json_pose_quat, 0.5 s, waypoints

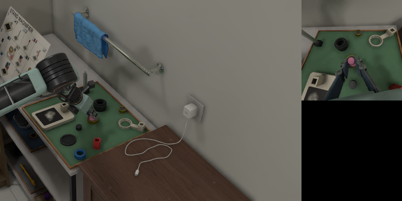R 627 107 797, 55 15 -82, 26 -97 0, 23. Base. Camera -188 -983 1933, 58 54 -61, 73 -68 9
{"arm": {"position": [0.627, 0.107, 0.797], "rotation": [0.039, -0.945, -0.126, -0.299], "gripper": 0.023}, "base": [0.000, 0.000, 0.000]}

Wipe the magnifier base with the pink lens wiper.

{"arm": {"position": [0.637, 0.121, 0.790], "rotation": [0.038, -0.947, -0.129, -0.292], "gripper": 0.015}}
